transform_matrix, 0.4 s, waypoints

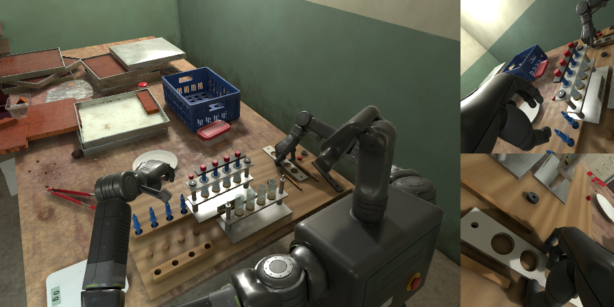R 617 -293 8, 0 0 -100, 1 100 0, 28, tips 16 18 107, 16 77 107, 6 44 70, -10 40 62, -21 40 56. L 500 300 272, 23 -25 -94, -62 70 -34, 39, tips 15 -20 124, 24 -74 125, 7 -74 125, -10 -40 66, -21 -39 60. Base. Camera -122 467 886, 66 -42 -62, -53 -85 1
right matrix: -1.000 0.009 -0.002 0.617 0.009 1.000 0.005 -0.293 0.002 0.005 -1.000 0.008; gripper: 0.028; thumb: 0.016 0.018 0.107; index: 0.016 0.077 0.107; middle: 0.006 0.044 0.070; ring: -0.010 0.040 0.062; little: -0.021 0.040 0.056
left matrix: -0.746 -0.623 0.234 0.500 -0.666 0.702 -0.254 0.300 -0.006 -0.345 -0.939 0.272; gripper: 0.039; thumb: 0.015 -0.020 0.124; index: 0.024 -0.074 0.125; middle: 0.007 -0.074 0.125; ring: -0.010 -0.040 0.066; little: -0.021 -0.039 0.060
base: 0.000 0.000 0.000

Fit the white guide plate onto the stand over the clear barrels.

right matrix: -1.000 0.022 -0.006 0.615 0.022 1.000 0.004 -0.290 0.006 0.004 -1.000 0.055; gripper: 0.013; thumb: 0.016 0.026 0.105; index: 0.017 0.068 0.106; middle: 0.006 0.044 0.065; ring: -0.010 0.040 0.059; little: -0.021 0.040 0.053
left matrix: -0.746 -0.623 0.234 0.500 -0.666 0.702 -0.254 0.299 -0.006 -0.345 -0.939 0.272; gripper: 0.040; index: 0.024 -0.073 0.125
